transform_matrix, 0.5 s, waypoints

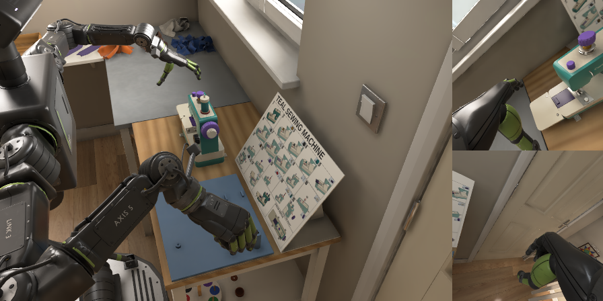R 410 -435 291, 14 -10 -98, 81 -56 17, 23, tips 15 20 124, 15 73 125, 7 44 74, -10 40 66, -22 39 59. L 462 405 193, -1 -1 -100, -100 -1 1, 96, tips 15 30 112, 21 -124 113, 4 -124 113, -13 -125 110, -29 -118 91. Base. Camera 259 -878 930, 22 73 -64, 95 -30 -1
right matrix: 0.572 0.808 0.144 0.410 0.820 -0.564 -0.097 -0.435 0.003 0.173 -0.985 0.291; gripper: 0.023; thumb: 0.015 0.020 0.124; index: 0.015 0.073 0.125; middle: 0.007 0.044 0.074; ring: -0.010 0.040 0.066; little: -0.022 0.039 0.059
left matrix: 0.014 -1.000 -0.009 0.462 -1.000 -0.013 -0.014 0.405 0.014 0.009 -1.000 0.193; gripper: 0.096; thumb: 0.015 0.030 0.112; index: 0.021 -0.124 0.113; middle: 0.004 -0.124 0.113; ring: -0.013 -0.125 0.110; little: -0.029 -0.118 0.091
base: 0.000 0.000 0.000

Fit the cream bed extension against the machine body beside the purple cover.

done
